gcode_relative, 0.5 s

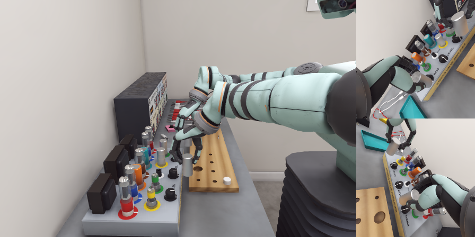R 535 -86 180, 0 0 -100, 82 57 0, 23, tips 13 22 104, 18 59 105, 3 58 105. L 537 92 181, 0 -1 -100, -97 26 0, 23, tips 13 -20 104, 17 -56 105, 3 -55 105. Base. Camera 528 620 494, 5 -94 -35, -100 -4 -3

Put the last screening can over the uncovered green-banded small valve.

T1 G91 G1 X-0.7 Y-0.5 Z0.4 A0.0 B0.0 C0.0 S8.4
T2 G91 G1 X-0.7 Y-0.5 Z0.5 A0.0 B0.0 C0.0 S8.1
M100 (base) 30.9 43.3 0.0
